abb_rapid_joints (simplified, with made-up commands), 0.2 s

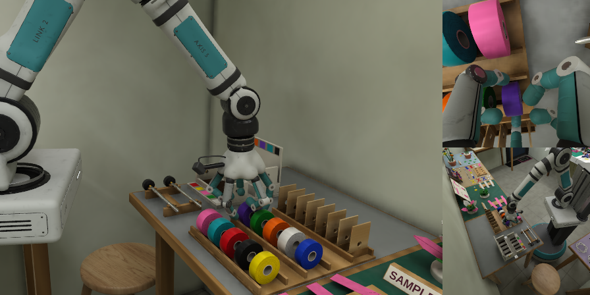R joints -8 21 119 2 36 -39, 530 69 38, 8 3 -100, 70 71 8, 59, tips 0 -30 144, 25 -8 109, 16 22 109, -32 44 147, -26 -9 108. Torso joints 593. Base. Camera 300 -808 448, 19 94 -28, 98 -18 4
MoveAbsJ [-7.7,20.6,118.9,1.7,35.7,-38.9], v10, fine, tool0;
g_MoveTo 58.5;
Set_thumb [0.0,-30.2,143.8];
Set_index [25.2,-7.9,108.6];
Set_middle [15.5,22.1,108.7];
Set_ring [-32.1,44.1,146.7];
Set_little [-25.5,-8.7,108.3];
Set_torso [593.3];
Set_base [0.0,0.0,0.0];

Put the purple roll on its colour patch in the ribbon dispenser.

g_MoveTo 53.8;
Set_thumb [0.0,-27.2,145.8];
Set_index [25.4,-8.0,108.5];
Set_middle [15.8,21.6,108.9];
Set_ring [-29.1,40.2,146.7];
Set_little [-25.6,-8.8,108.2];
